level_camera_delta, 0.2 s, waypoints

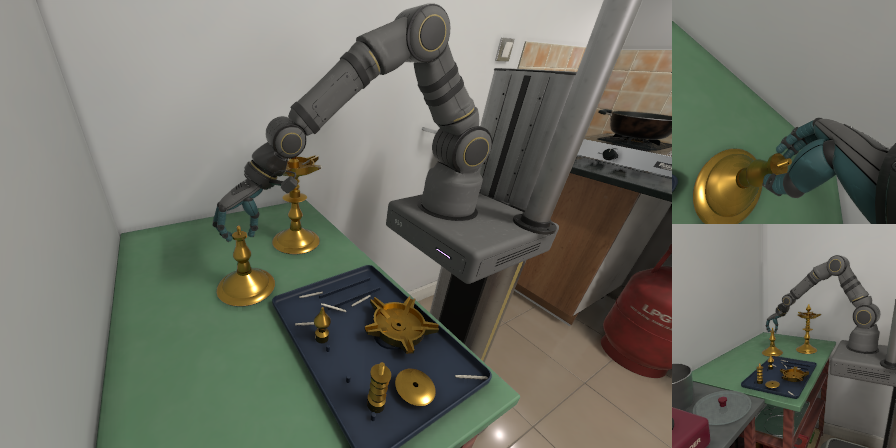R -186 323 539, 0 100 2, -95 1 -30, 31, tips 13 18 104, 18 61 105, 3 61 106. Base. Camera 467, 2 48 88, 100 -4 0

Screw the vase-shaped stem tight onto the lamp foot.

R498499501499460499501t500500500m500500500 B500500500
